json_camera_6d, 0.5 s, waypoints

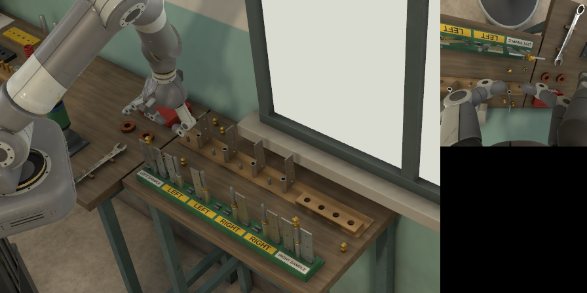R -136 -53 1920, 2 70 72, -81 -41 41, 27, tips 0 -26 158, 30 124 157, 0 24 160, -30 124 157. Camera 1365, -14 -74 -65
{"arm": {"position": [-0.136, -0.053, 1.920], "rotation": [-0.583, 0.590, -0.559, -0.812, -0.410, 0.414], "gripper": 0.027, "thumb": [0.000, -0.026, 0.158], "index": [0.030, 0.124, 0.157], "middle": [0.000, 0.024, 0.160], "ring": [-0.030, 0.124, 0.157]}}

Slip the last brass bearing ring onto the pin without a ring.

{"arm": {"position": [-0.168, -0.036, 2.009], "rotation": [-0.055, 0.660, -0.749, -0.997, -0.075, 0.008], "gripper": 0.027, "thumb": [0.000, -0.027, 0.158], "index": [0.030, 0.124, 0.157], "middle": [0.000, 0.024, 0.160], "ring": [-0.030, 0.124, 0.158]}}
